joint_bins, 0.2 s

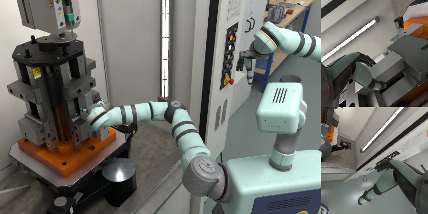R joints 149 42 -75 85 -112 128 -146, 280 28 476, 0 0 -100, 100 0 0, 81, tips 13 -10 103, 18 89 104, 3 90 105. L joints 97 19 105 98 124 110 -27, 510 596 257, 68 68 -25, -70 71 3, 51, tips 13 -7 105, 17 -71 105, 4 -71 105. Torso joints 429. Camera -648 480 1009, 82 -14 -56, -17 -99 0

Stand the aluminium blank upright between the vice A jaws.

128 128 128 128 128 128 128 255 128 128 128 128 128 128 128 128 128 132 118 124 150 119 143 122 171 128 129 128 128 126 128 128 127 128 128
